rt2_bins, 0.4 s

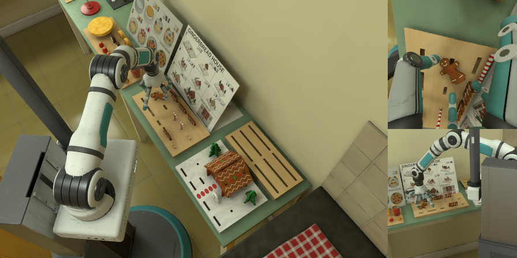R 124 653 56, 0 0 -100, 100 -7 0, 89, tips 0 -53 146, 113 -37 129, 31 43 146, -31 43 146, -113 -36 129. Base. Camera 463 -302 1370, -9 50 -86, 99 9 -6

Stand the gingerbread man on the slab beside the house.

0 127 128 125 128 128 128 110 128 128 128 128 128 128 128 128 128 128 128 128 128 128 128 128 128 128
